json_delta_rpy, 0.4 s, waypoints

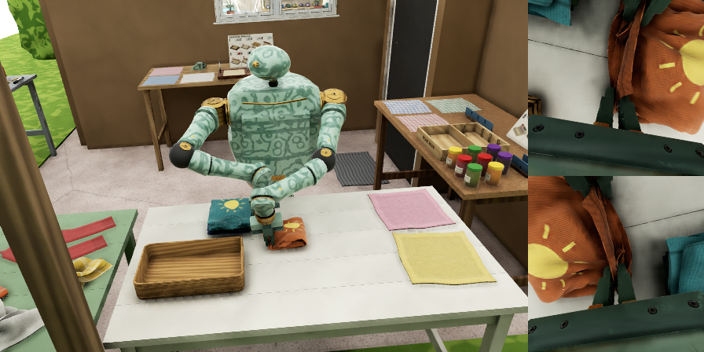R 374 -65 820, 16 9 -98, 0 -100 -9, 7. L 480 -67 818, -16 8 -98, 1 100 8, 9. Base. Camera 1652 -121 1736, -88 3 -48, 7 100 -5

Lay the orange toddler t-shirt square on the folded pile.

{"right": {"position": {"x": -0.1, "y": 3.1, "z": 12.6}, "rotation": {"roll": -0.5, "pitch": 0.0, "yaw": -0.3}}, "left": {"position": {"x": 0.0, "y": 3.1, "z": 15.4}, "rotation": {"roll": -0.2, "pitch": -0.8, "yaw": 0.4}, "grip": 0.04}, "base": {"forward": 0.0, "left": 0.1, "turn_left": 0.0}}
